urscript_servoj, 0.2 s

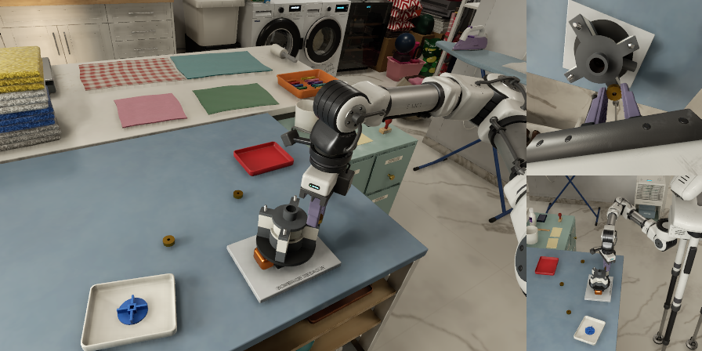R joints 42 98 -77 132 -76 94 57, 552 145 144, 0 0 -100, 57 -82 0, 23. Torso joints 678. Base. Camera 189 476 582, 70 -40 -60, -45 -89 7
servoj([0.7405, 1.7073, -1.3515, 2.3093, -1.3214, 1.6392, 0.9912])
rq_move(202)
set_torso([0.678])
set_base([0.000, 0.000, 0.0000])

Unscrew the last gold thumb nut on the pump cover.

servoj([0.7294, 1.6438, -1.3290, 2.3140, -1.3519, 1.6981, 0.4827])
rq_move(255)
set_base([0.000, 0.000, -0.0001])
